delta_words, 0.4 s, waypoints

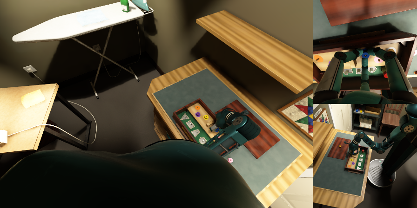R 317 641 242, 3 100 6, -17 7 -98, 16, tips 0 -14 153, 14 8 152, -15 9 152. Base. Camera 703, 0 86 52, 100 0 0

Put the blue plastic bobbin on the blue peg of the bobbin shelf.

R right 1 up 9 near 2 tipaway 0 open 9t500494500i504503500m495502500 B500500500
